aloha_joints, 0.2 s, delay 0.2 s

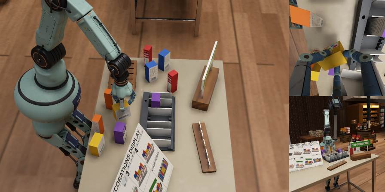R joints 27 10 122 5 42 -3, 338 -177 140, 0 0 -100, 88 -47 0, 41, tips 0 -29 146, 22 14 145, -26 15 146. Torso joints 281. Base. Camera 537 -1206 1389, -7 65 -75, 100 7 -2
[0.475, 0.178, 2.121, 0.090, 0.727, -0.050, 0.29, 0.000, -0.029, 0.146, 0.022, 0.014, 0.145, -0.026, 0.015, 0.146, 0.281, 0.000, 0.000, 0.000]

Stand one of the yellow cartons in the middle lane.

[0.498, 0.271, 1.851, 0.089, 0.916, 0.699, 0.18, 0.000, -0.018, 0.143, 0.015, 0.009, 0.142, -0.015, 0.004, 0.141, 0.281, 0.000, 0.000, 0.000]
